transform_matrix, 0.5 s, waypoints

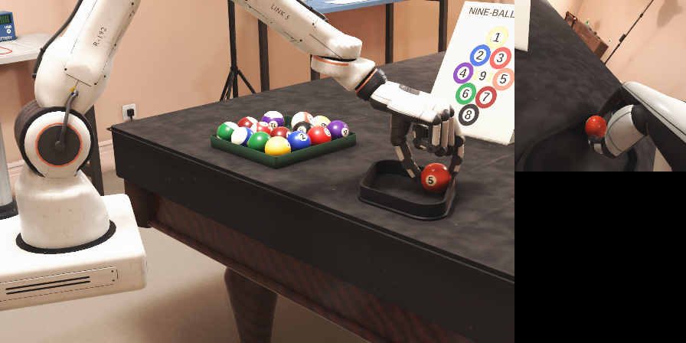R 755 -3 47, 18 -10 -98, 85 -49 20, 29, tips 21 33 176, 21 102 178, 9 64 89, -14 60 79, -31 60 72. Camera 96 -1301 534, 22 92 -32, 97 -25 -5
matrix: 0.504 0.846 0.176 0.755 0.864 -0.493 -0.101 -0.003 0.002 0.203 -0.979 0.047; gripper: 0.029; thumb: 0.021 0.033 0.176; index: 0.021 0.102 0.178; middle: 0.009 0.064 0.089; ring: -0.014 0.060 0.079; little: -0.031 0.060 0.072

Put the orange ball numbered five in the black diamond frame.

matrix: 0.504 0.846 0.177 0.754 0.864 -0.493 -0.101 -0.003 0.002 0.204 -0.979 0.047; gripper: 0.031; thumb: 0.021 0.032 0.176; index: 0.021 0.105 0.178; middle: 0.009 0.063 0.090; ring: -0.015 0.061 0.079
